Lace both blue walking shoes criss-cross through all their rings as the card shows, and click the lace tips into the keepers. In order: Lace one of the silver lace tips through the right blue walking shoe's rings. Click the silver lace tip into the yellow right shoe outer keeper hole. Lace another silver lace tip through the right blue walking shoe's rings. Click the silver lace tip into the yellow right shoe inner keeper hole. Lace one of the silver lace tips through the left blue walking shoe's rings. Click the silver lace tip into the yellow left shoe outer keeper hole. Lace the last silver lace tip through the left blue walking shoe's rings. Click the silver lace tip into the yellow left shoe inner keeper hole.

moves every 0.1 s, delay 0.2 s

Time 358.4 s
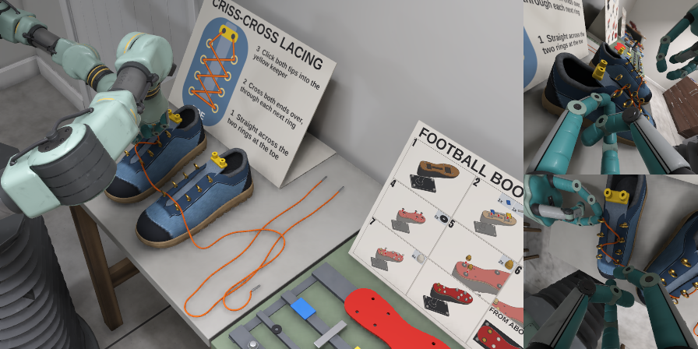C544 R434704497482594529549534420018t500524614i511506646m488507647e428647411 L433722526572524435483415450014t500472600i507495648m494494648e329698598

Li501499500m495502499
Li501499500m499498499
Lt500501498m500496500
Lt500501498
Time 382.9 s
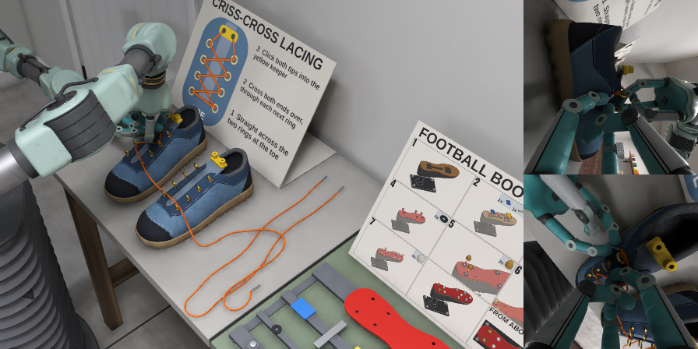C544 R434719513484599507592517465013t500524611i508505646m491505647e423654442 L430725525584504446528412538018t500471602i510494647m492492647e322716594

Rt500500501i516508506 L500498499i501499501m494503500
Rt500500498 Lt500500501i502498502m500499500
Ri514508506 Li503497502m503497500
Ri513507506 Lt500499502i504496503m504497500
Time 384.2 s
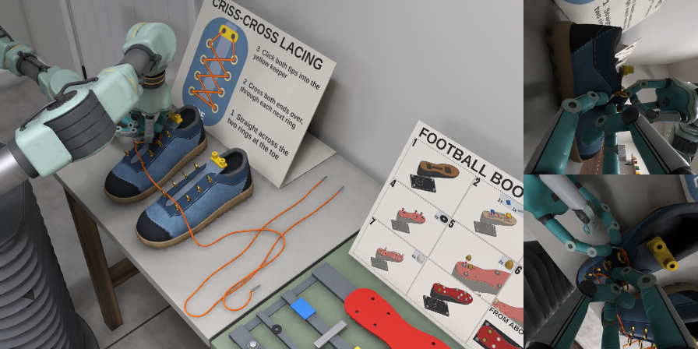C544 R434719513484599506592517465014t500524613i509505647m491505647e423654441 L430725525585505448528412537019t500472600i511493647m489494646e322714594

Ri509503502 L500499498502497500500t500499502i502500502
L501499498i501501502
Ri509503501 Li500501501
R499500499t500500501 L502499497t500501498i500500501
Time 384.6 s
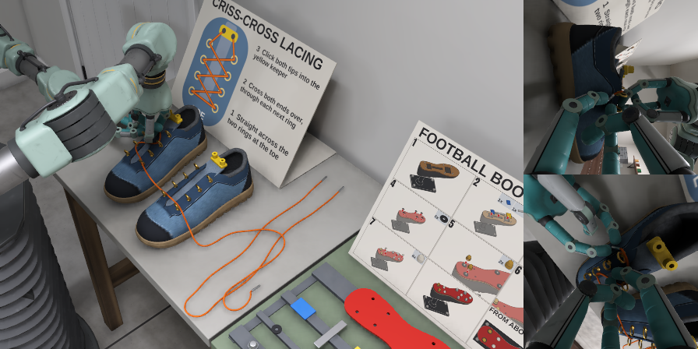C544 R434719513484599506592517465014t500524611i509505647m491505647e423654441 L430725525586506450527411536019t500472602i511494647m489494646e322713595

Ri507503503
Rt500500502i506503504 Li501497500
Rt500500502i502501503 Li502495500
Rt500500501i499499502 Li503493500m501499501
Rt500500498i498499502 Lt500500501i503492500
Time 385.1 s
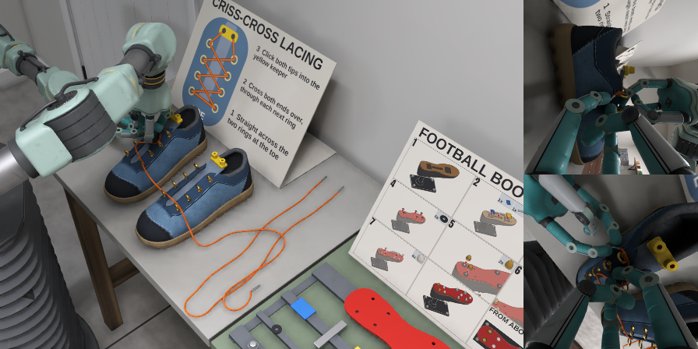C544 R434719513484599506592517465015t500524612i510506646m491505647e423654441 L430725525587506451527411536017t500472600i510496647m490495646e323713595

Li503492501m499497502
Lt500499502i503494503m498496502
Ri503502501 Li500499503m497495502
Ri505503500 Li493508499m507504497
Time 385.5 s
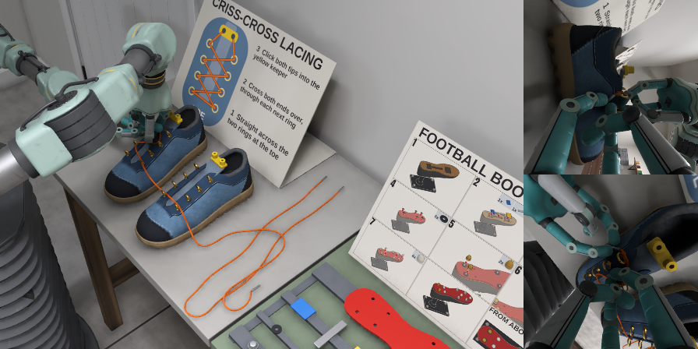C544 R434719513484599507592517465012t500524612i506504647m491505647e423654441 L430725525587506451527411536018t500472601i510491645m491495646e323713595

Rt500500501i508504500 Lt500500498i494510499m512507493
Ri508504500 Li494511498m512508493
Rt500500502i509504501 Lt500501498i494505497
Rt500500502i508503502 Li495499497
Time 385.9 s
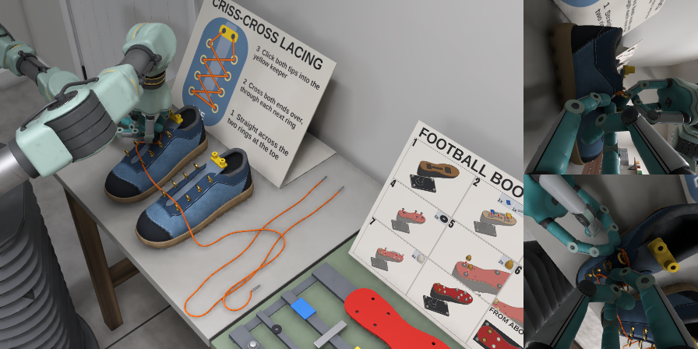C544 R434720513484599506592517465012t500524611i507504646m491505647e423654441 L430725525587506451527411536014t500472602i507495646m493496646e323713594

Rt500500501i506502504 Lt500500501i495496498
Rt500500498i499498503
Rt500500497i494495500 Li495497498
Ri493495500 Lt500500502
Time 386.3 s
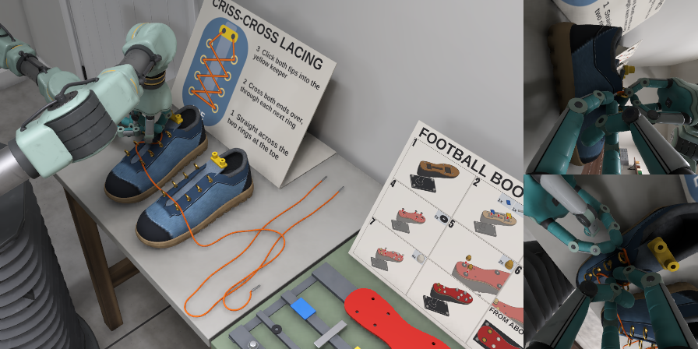C544 R434719512484599507592517465015t500524614i511506645m491505647e423654441 L431725524587506450527411536010t500472600i509501646m497500643e323714594

Ri494496500
Ri499500500 Lt500500501
Rt500500501i504503500 Lt500500498
Lt500500497
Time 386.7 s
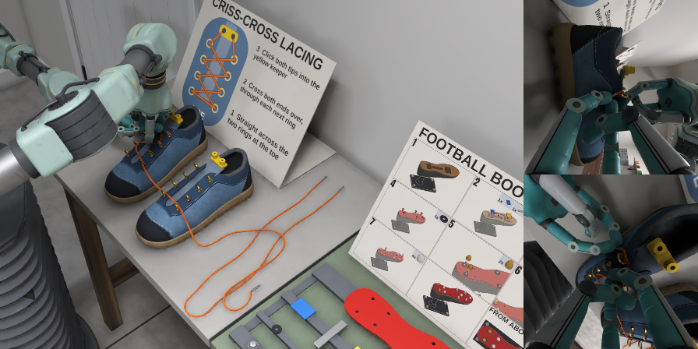C544 R434720513484599506592517465011t500524611i505502647m491505647e423654441 L431725524587506451527411536011t500472603i509499646m498501643e323714594

Rt500500502
Rt500500502i504503501
Ri505504502 Lt500500501
Rt500500498i506505502
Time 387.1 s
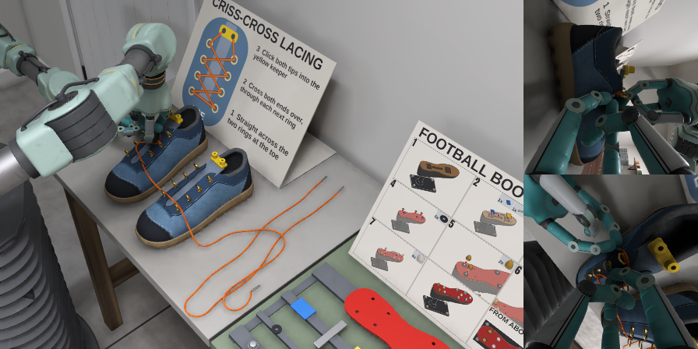C544 R434720513484599506592517465013t500524612i507504646m491505647e423654441 L431725524587506451527411536011t500472600i509498646m498502642e323713594

Ri506505503 L499498499t500500502
Ri506504503 L498498500t500500502
Ri506502504 L496497501
Ri506501504 L496497502
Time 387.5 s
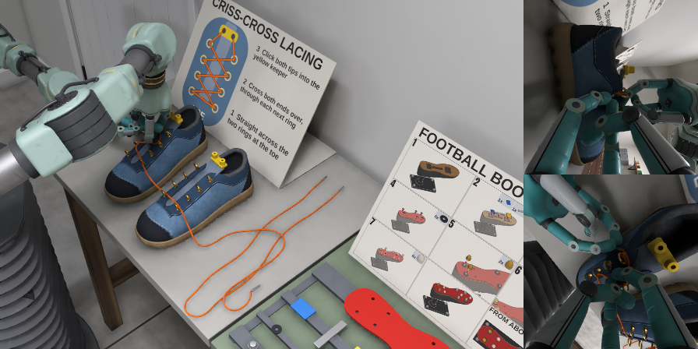C544 R434719513484599506592517465014t500524612i509506646m491505647e423654441 L431725524587506451527411536011t500472601i509498646m498502642e323713594

Rt500500501i505500504 L497497502t500500498
Ri505499503 L498497501
Rt500500502i505499502
hold
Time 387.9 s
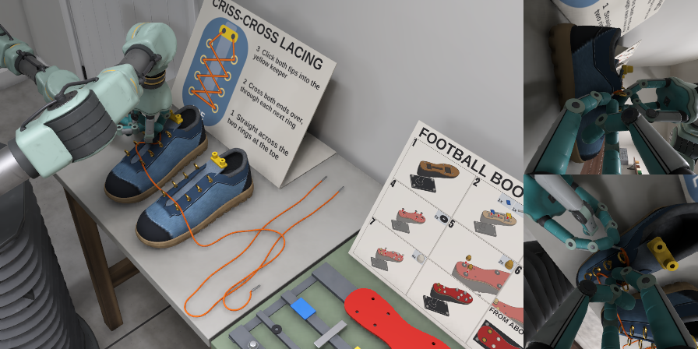C544 R434719512484599507592517465014t500524611i508505647m491505647e423654441 L430725525587506450527411536011t500472602i509497646m499502642e322713595

Ri506501500
Rt500500498 Lt500500501
Ri507503499
Ri506503500 Lt500500501i501498500m494494503
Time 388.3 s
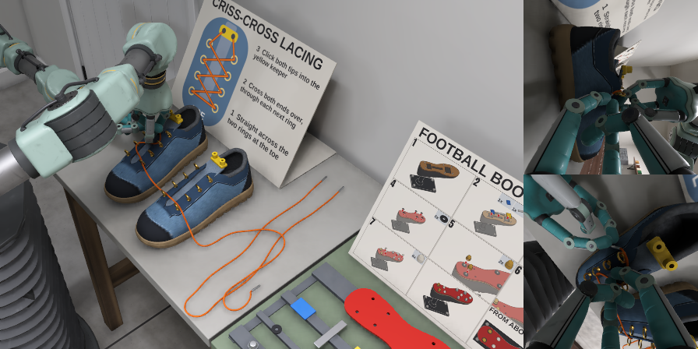C544 R434719512484599507592517465013t500524613i508504647m491505647e423654441 L430724525587506450527411536011t500472600i509497646m499502642e322713595

Ri505504502 Lt500500501m492493504
Ri502503503 Li501498500m492493504
Rt500500501i496500502 Lt500500498
Ri491498500
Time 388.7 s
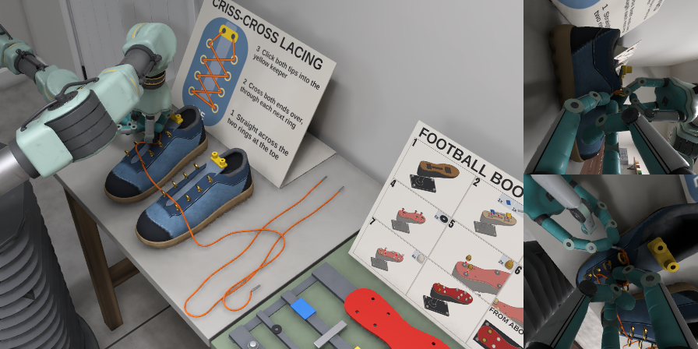C544 R434719513484599506592517465015t500524611i511505645m491505647e423654441 L430724525587506450527411536012t500472602i510495647m496500643e322713595

Rt500500502i491497500
Rt500499502i494497500
Ri501500500
Rt500500498i504501500 Lt500500501
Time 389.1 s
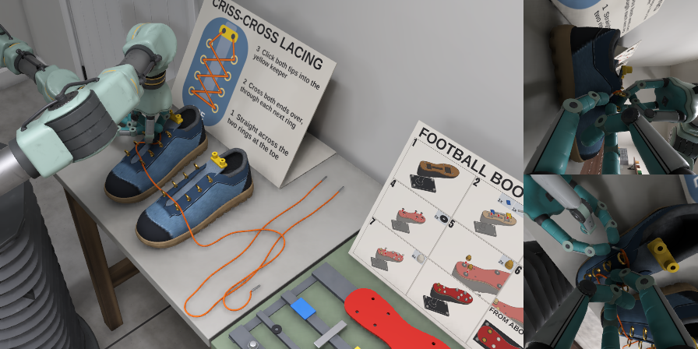C544 R434720513484599506592517465012t500524612i505504646m491505647e423654441 L430725525587506451527411536018t500472600i510494646m490495646e322713595

Rt500500497 Lt500500502
Ri504501500 Lt500500502
Ri506502500
Ri507502501
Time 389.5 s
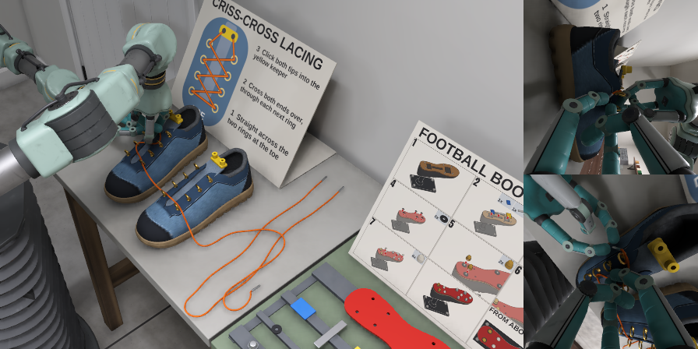C544 R434720513484599506592517465012t500524612i505504646m490505647e423654441 L430724525587506450527411536018t500472600i510494646m490495646e322713595

Rt500500501i508502501 Lt500500498
Rt500500502i507502503
Rt500500502i506502504
R499501499t500500502i503501503
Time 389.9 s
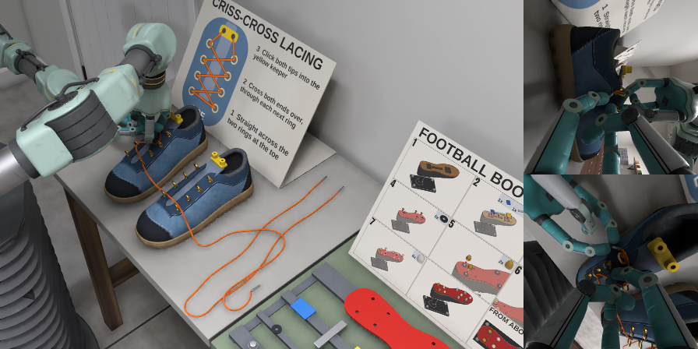C544 R434719513484599506592517465014t500524611i509505645m491505647e423654441 L430724525587506450527411536018t500472602i510494646m490495646e322713595

R499502499i500500503
R499503499t500500498i499500502 Lt500500501
R499503499i499501502
Ri502502502 Lt500500502
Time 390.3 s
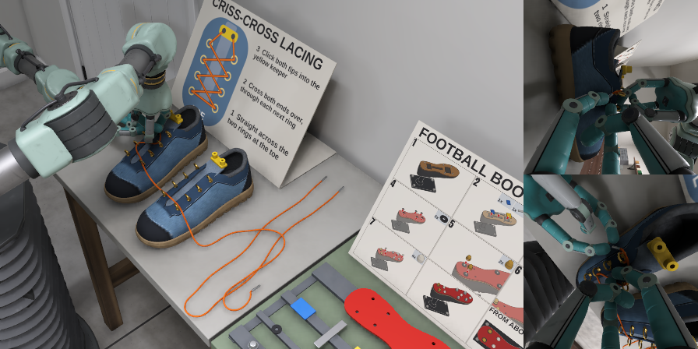C544 R434719513484599507592517465014t500524613i509505646m491505647e423654441 L430724525587506450527411536018t500472600i510494646m490495646e322713595

R499502499i505504502
R499503499i509506502
Rt500500501 Lt500500498
Ri510506502
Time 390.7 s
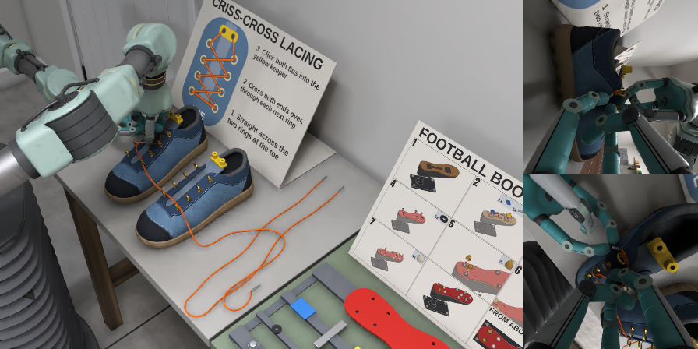C544 R434720513484599507592517465011t500524611i505503646m491505647e423654441 L430724525587506451527411536018t500472602i510494646m490495646e322713595

R499502499t500500502i513507504
Rt500500502i515508506
Rt500500501i513507506
Rt500500498i510505506 Lt500500501
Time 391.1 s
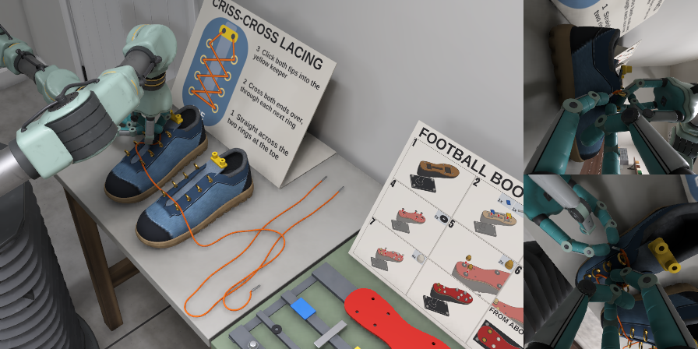C544 R434720513484599507592517465012t500524612i507504644m491505647e423655441 L429724525587506450527411536018t500472600i510494646m490495646e322713595

Rt500500497i508503505
Ri506502505 Lt500500502
R500503499i506502504 L500500499
R499503499i507502505
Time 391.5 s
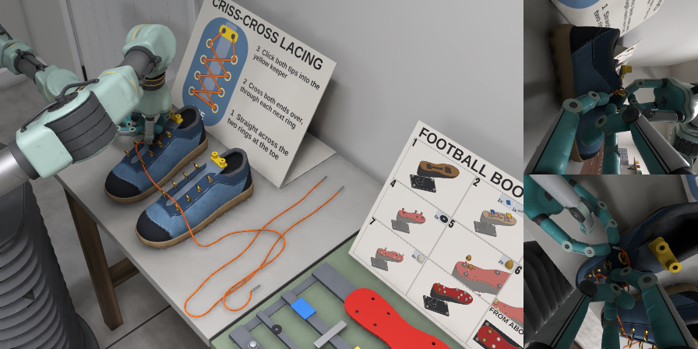C544 R434720512484599507592517465012t500524612i507505645m491505647e423655441 L430724525587506450527411536018t500472601i510494646m490495646e322713595

Rt500500501i509504505 L500500498t500500498
Ri510505506 L501500497
Rt500500502i513507506 L502501497
Rt500500502i515509506 L502501497
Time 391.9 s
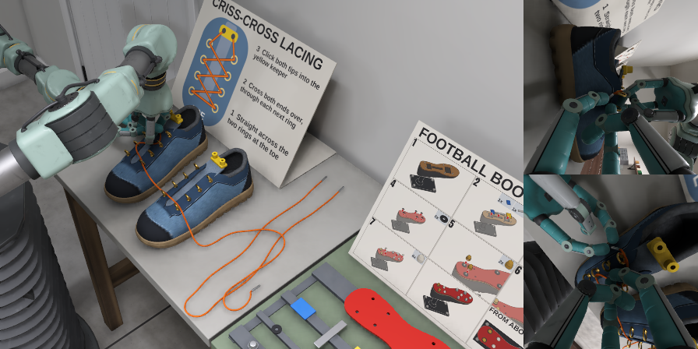C544 R434720513485599507592517465011t500524611i506503645m491505647e423654441 L430725525587506450527411536018t500472602i510494646m490495646e322713595

Rt500500501i517510506 L502501497
Rt500500498i517511506 Lt500500501
Lt500500502
L501499498t500500502i500499501
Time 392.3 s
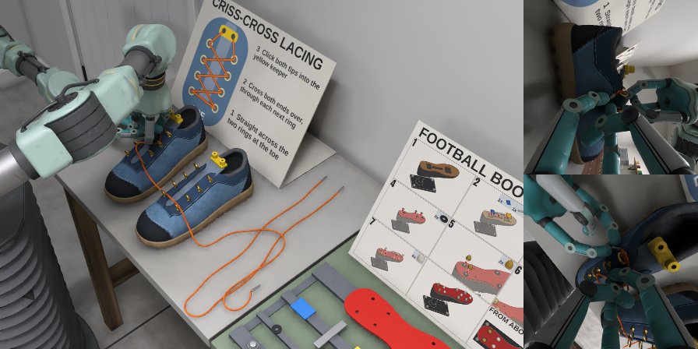C544 R434720512484599507592517465012t500524613i507504646m491505647e423654441 L430725525587506451527411536018t500472600i510494646m490495646e323714594

Ri516509507 Lm499499501
Ri516508506 Li501498502m499498501
Rt500500501i516507506 Lt500500498i501497502m499497502
Ri516506506 Li502496503m498497502
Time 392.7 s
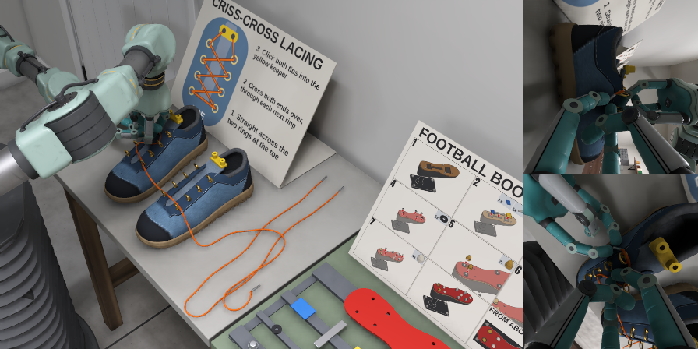C544 R434720512484599507592517465013t500524611i507505645m491505647e423654441 L430726525587506451527411536018t500472602i510495646m490495646e323714594

Rt500500502i516505506 Li503495502m498496502
Rt500500502i516504506 Li504495502
Rt500500501 Li496500498m506502498
Rt500500498i515504506 Lt500500501i493503497m509504497
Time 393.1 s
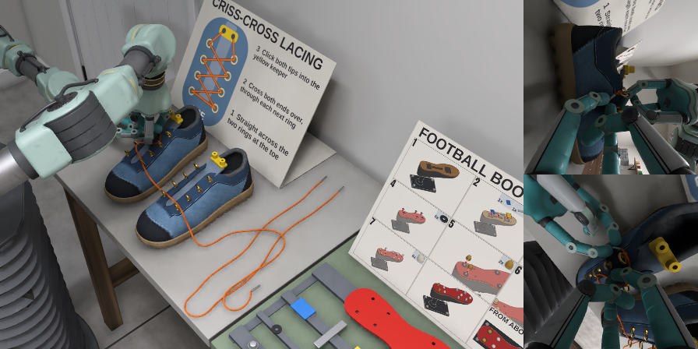C544 R434720512484599507592517465012t500524612i507504645m491505647e423654441 L430725525587506451527411536018t500472600i509494647m490494647e323714594

Lm507504497
Ri514505506 Lt500500502i498501499m502501499
Ri513506506 Li500498501m500498501
Ri513507506
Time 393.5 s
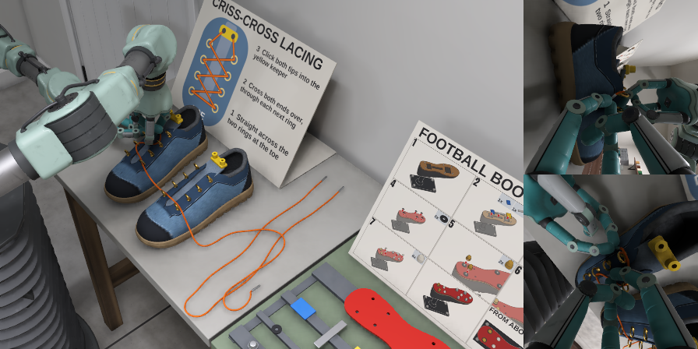C544 R434720512484599507592517465012t500524611i508503645m491505647e423655441 L431726524587506450527411536011t500472601i506497645m495497645e323714594

Rt500500501i512508506 Lt500500498i501499501
Ri512509506
Rt500500502 Li499500500m502499500
Rt500500502 Li498500499m503500499
Rt500500501i513508506 Li497501498m504501498
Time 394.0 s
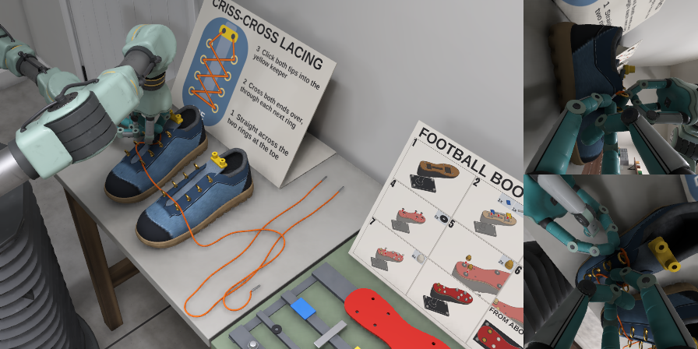C544 R434720512484599507592517465012t500524611i507504645m491505647e423655441 L431725524587506451527411536012t500472601i506496646m495497646e323714594

Rt500500498 Lt500500501i496501498m505501498
Rt500500497i514508506 Lm505502498
Lt500500502i495501498
Ri514507506
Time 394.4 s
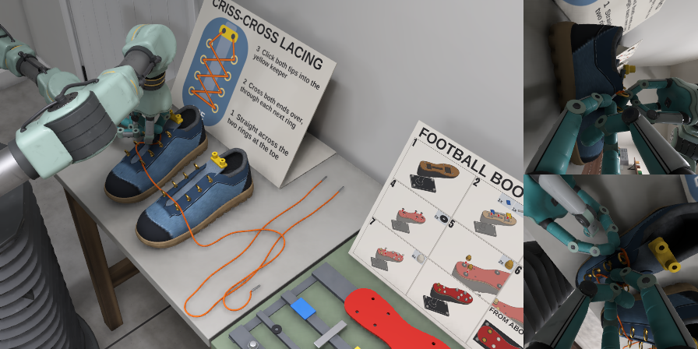C544 R434720512484599507592517465012t500524613i507504645m491505647e423655441 L431726524587506450527411536011t500472600i506497645m496497646e323714594

hold
Rt500500501i515507506
Rt500500502 L501499499
Rt500500502
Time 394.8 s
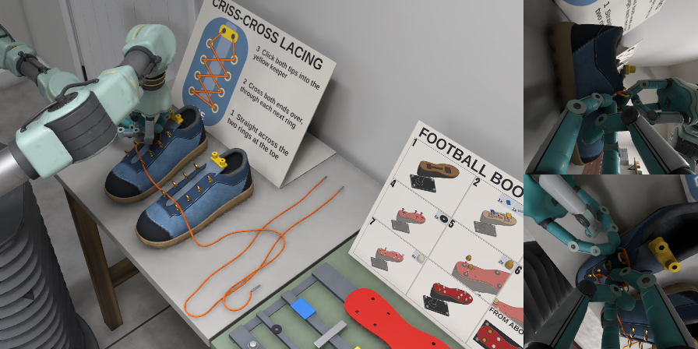C544 R434720512484599507592517465012t500524610i507504645m491505647e423654441 L431726524587506451527411536010t500472603i506497645m496498646e323714594

Rt500500502
Rt500500501
Rt500500498
hold
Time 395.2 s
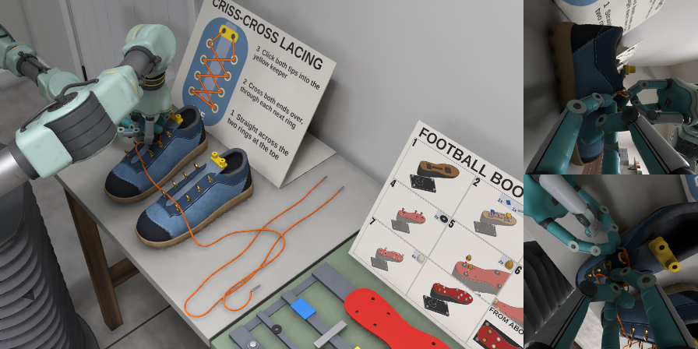C544 R434720512484599507592517465012t500524613i507504645m491505647e423654441 L431726524587506450527411536010t500471602i506497645m496498646e323714594

hold
Ri514506506 Li494502495m501499497
Li491503494m499497498
Rt500500501 Lt500500498i490503493m499496498
Ri514507506 Li488504491m504497496
Rt500500502 Lt500501498i487505491m509499495
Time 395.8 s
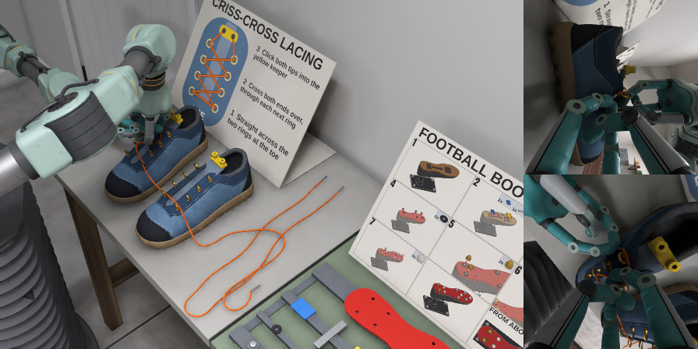C544 R434720512484599507592517465012t500524611i507504645m491505647e423655441 L431726524587506450527411536011t500472603i505498644m494498644e324714594

Rt500500502i513508506 Li487507490m514501494
Rt500500501
Rt500500498
Ri513508506 Lt500499502i497500500m508500499
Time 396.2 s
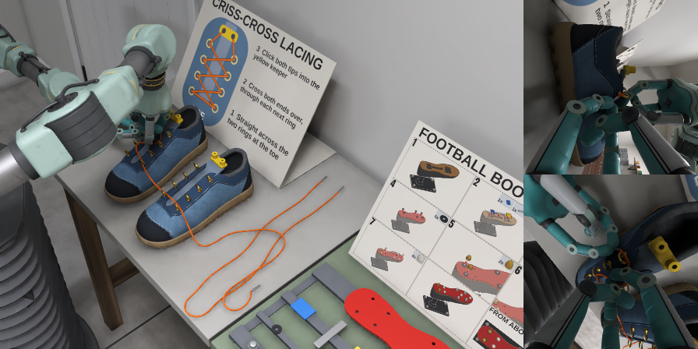C544 R434720512484599507592517465012t500524613i507504645m491505647e423654441 L431726524587506450527411536011t500472600i503498643m492498643e324714594

Li495499499m511499498
Li493499498m513498497
Lt500500501i489500496m515499495
Rt500500501 Lt500501499i486501493m516500492
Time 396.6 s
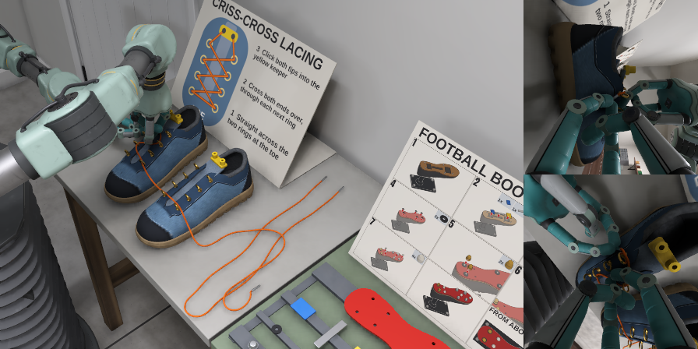C544 R434720512484599507592517465012t500524611i507504645m491505647e423654441 L431726524587506451527411536010t500472602i505498645m495498645e324714594

Ri514507506 Lt500501498i484502490m514500491
Rt500500502
R500501500t500500502i514506506 L500498500
R500498499500501500500t500500501 L499497501501501500500
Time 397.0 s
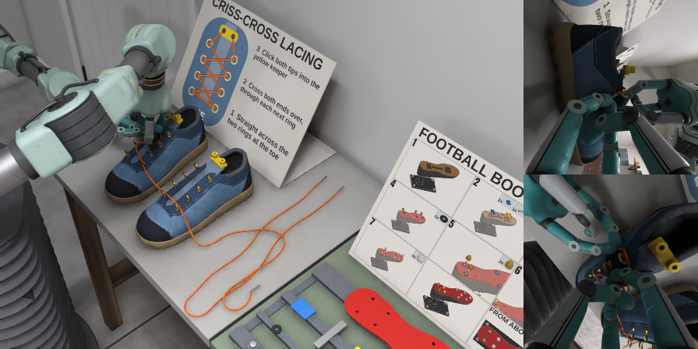C544 R434720512484599507592517465012t500524611i507504645m491505647e423655441 L431725524587506451527411536010t500472601i506498646m497498646e323714594

R500495499500502500500t500500498 L498496503501502500500
R499492497500505500500t500500497i514506506 L498495504502505499500
R499490495501510499500i513506505 L499495505504509498500
R499490493501514499500i509504504 L501494506506513497500
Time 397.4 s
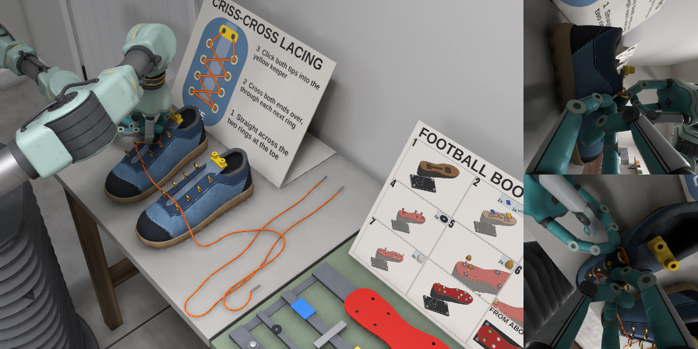C544 R434719512484599507592517464014t500524613i509505647m491505647e423654441 L431725525586507450528411536010t500472600i506497645m496497645e323713595

R500490491502518498500i501502501 L502494506507516497500
R500490491502520498500t500500501i495499499 L503494505508518496500
R500489490502521498500t500500502 L503495505509518496500
R499489490502521499500 L503495504511516495500
